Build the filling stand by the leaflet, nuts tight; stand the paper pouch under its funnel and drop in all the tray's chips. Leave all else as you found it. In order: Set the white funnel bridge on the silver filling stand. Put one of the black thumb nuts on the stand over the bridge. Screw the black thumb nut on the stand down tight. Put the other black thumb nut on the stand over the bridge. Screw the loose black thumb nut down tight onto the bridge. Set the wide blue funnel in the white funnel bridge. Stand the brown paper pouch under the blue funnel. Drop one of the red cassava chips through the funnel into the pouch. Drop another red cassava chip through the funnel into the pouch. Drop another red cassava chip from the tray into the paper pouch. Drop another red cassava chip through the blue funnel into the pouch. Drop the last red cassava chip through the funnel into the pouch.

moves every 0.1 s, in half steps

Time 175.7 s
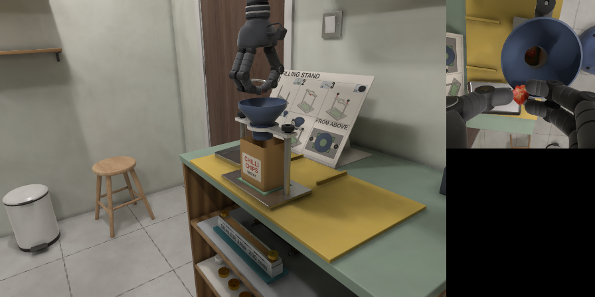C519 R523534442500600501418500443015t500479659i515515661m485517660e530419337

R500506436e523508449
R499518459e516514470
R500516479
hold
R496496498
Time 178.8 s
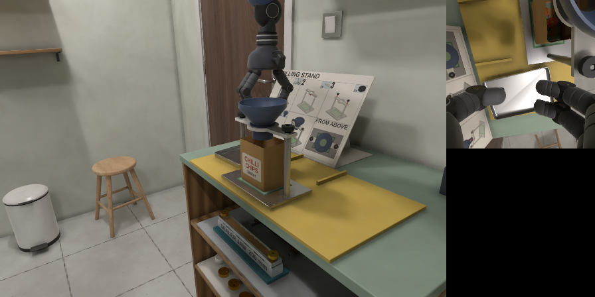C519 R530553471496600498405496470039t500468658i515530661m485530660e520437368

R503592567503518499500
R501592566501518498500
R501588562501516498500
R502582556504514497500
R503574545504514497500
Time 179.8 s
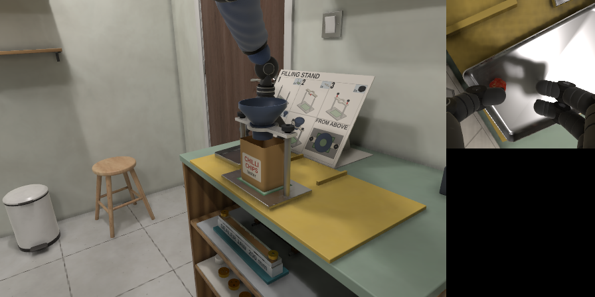C519 R532590495495600499400495492039t500468658i515530661m485530660e500469395

R497496496
hold
hold
hold
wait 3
R497504494
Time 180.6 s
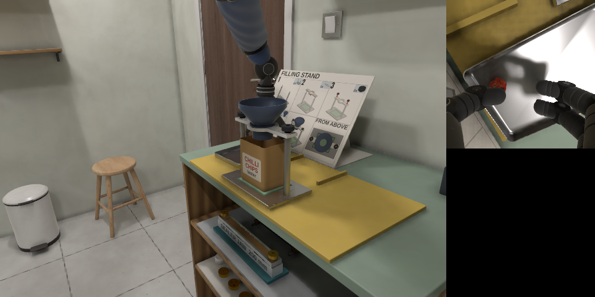C519 R532590494496600499400496492039t500468658i515530661m485530660e500469395

R496510491
R496512491
R494510490
R484506487
R474500484
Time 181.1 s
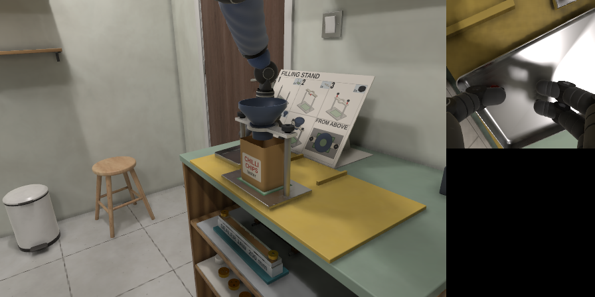C519 R531593492496600499400496492039t500468658i515530661m485530660e503470392

R471496482
R471496482
R471496482
R473494483e511494492
R481486490e505490498
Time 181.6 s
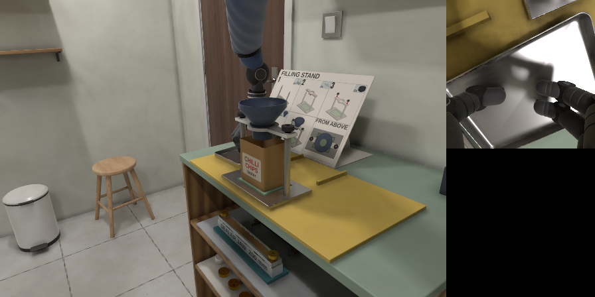C519 R524593488496600499400496492039t500468658i515530661m485530660e509466387

R496476495500502500500
R520476501501502498500
R538488502500500496500
R541494504
R534494505500500496500
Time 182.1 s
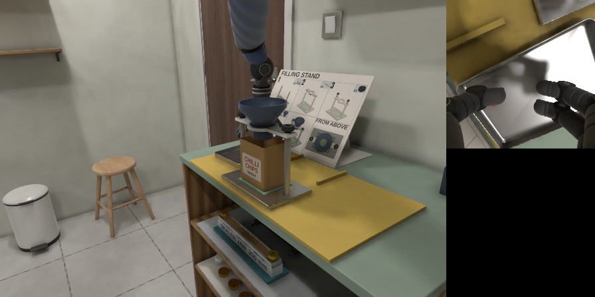C519 R530589488498600500400498492039t500468658i515530661m485530660e508464387

R518494500
hold
hold
hold
R495502518498500504500
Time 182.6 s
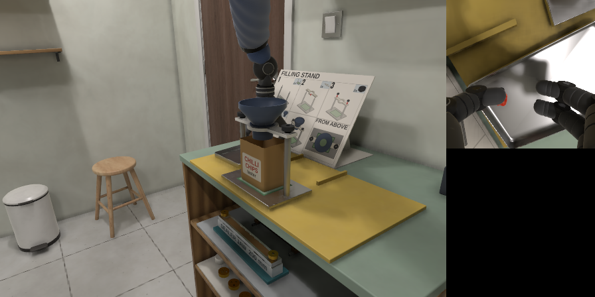C519 R533589489499600500400499492039t500468658i515530661m485530660e508464387

R493508535499500506500
R490516531500498504500
R494520511
R496512498
hold
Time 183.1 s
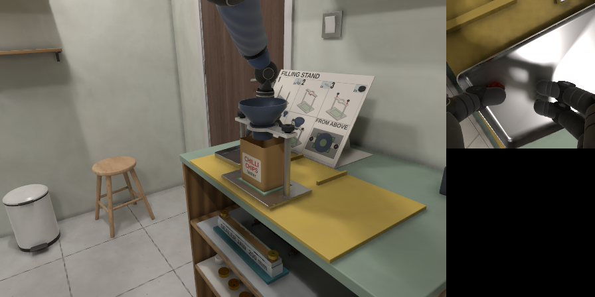C519 R532593494496600499400496492039t500469658i515530661m485530660e501471394

hold
hold
hold
hold
R496498498499502497500
